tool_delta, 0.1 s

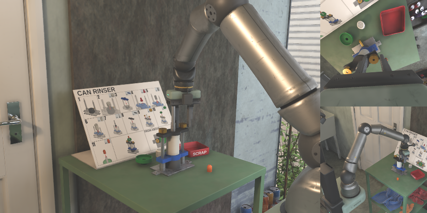R 82 297 1125, 0 100 0, 94 1 33, 36. Camera 450, 0 20 98, 100 -1 0

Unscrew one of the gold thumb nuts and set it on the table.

R500499500499500500464
